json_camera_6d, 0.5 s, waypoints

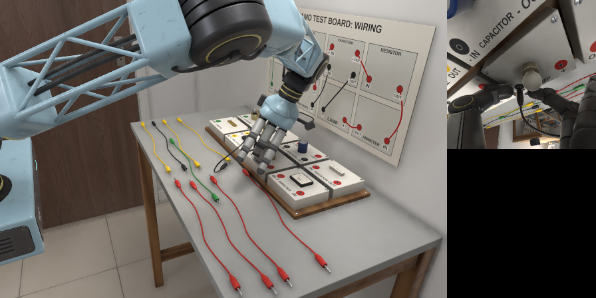R 98 5 976, -41 80 43, -27 34 -90, 24, tips 0 -26 162, 30 123 159, 0 21 162, -30 125 157. Camera 503, 0 -89 -46
{"arm": {"position": [0.098, 0.005, 0.976], "rotation": [0.870, 0.487, -0.075, -0.270, 0.345, -0.899], "gripper": 0.024, "thumb": [0.000, -0.026, 0.162], "index": [0.030, 0.123, 0.159], "middle": [0.000, 0.021, 0.162], "ring": [-0.030, 0.125, 0.157]}}

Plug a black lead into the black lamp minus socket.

{"arm": {"position": [0.096, -0.018, 0.966], "rotation": [0.868, 0.492, -0.072, -0.265, 0.336, -0.904], "gripper": 0.018, "thumb": [0.000, -0.022, 0.158], "index": [0.030, 0.126, 0.156], "middle": [0.000, 0.019, 0.161], "ring": [-0.030, 0.125, 0.157]}}
